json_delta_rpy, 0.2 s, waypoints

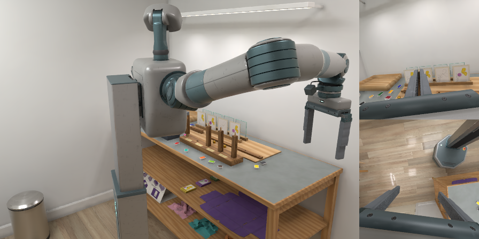R 444 -498 399, 0 0 -100, 0 100 0, 128. L 390 669 206, 87 49 1, 49 -87 0, 7. Base. Camera -255 -1205 774, 29 91 -30, 95 -31 -2

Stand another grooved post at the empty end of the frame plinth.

{"right": {"position": {"x": -0.3, "y": -0.8, "z": -0.2}, "rotation": {"roll": 0.4, "pitch": 0.1, "yaw": 0.0}}, "left": {"position": {"x": -0.2, "y": -1.1, "z": -18.6}, "rotation": {"roll": -0.1, "pitch": 1.0, "yaw": -0.2}, "grip": 0.00}, "base": {"forward": 0.0, "left": 0.3, "turn_left": 0.0}}
